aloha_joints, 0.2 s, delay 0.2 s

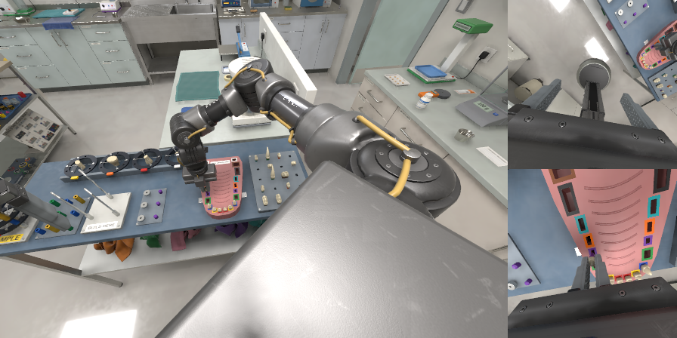R joints 84 27 -112 91 -66 -6 12, 520 -220 77, 0 0 -100, -62 -79 0, 11. L joints 138 20 -100 125 -67 40 -160, 371 112 463, 0 0 -100, 0 -100 0, 110. Torso joints 910. Base. Head -47 52. Camera 102 -55 715, 43 -45 -78, -73 -69 0
[2.410, 0.342, -1.749, 2.188, -1.165, 0.701, -2.789, 1.00, 1.459, 0.469, -1.948, 1.590, -1.144, -0.104, 0.213, 0.10, 0.910, 0.000, 0.000, 0.000, -0.813, 0.901]

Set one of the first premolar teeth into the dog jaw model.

[2.410, 0.343, -1.749, 2.188, -1.165, 0.701, -2.789, 1.00, 1.444, 0.465, -1.952, 1.580, -1.133, -0.114, 0.207, 0.00, 0.910, 0.000, 0.000, 0.000, -0.813, 0.901]
